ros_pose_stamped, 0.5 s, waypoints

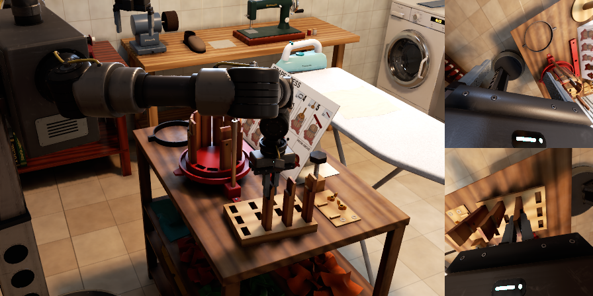R 497 -408 953, 0 -1 -100, -96 27 0, 10. L 451 310 1219, 0 0 -100, 65 -76 0, 110. Base. Camera -183 -1204 1681, 48 72 -50, 84 -55 1
right_pose: {position: {x: 0.4971, y: -0.4083, z: 0.9527}, orientation: {x: 0.605, y: -0.796, z: 0.001, w: 0.003}}
right_gripper: {position: 0.0103}
left_pose: {position: {x: 0.4506, y: 0.3097, z: 1.2191}, orientation: {x: -0.939, y: -0.344, z: 0.001, w: 0.000}}
left_gripper: {position: 0.1100}
base: {forward: 0.0000, left: 0.0000, turn_left: 0.000}

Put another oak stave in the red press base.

right_pose: {position: {x: 0.5022, y: -0.3930, z: 1.0271}, orientation: {x: 0.655, y: -0.756, z: 0.000, w: 0.002}}
right_gripper: {position: 0.0000}
left_pose: {position: {x: 0.4505, y: 0.3098, z: 1.2191}, orientation: {x: -0.939, y: -0.344, z: 0.001, w: 0.000}}
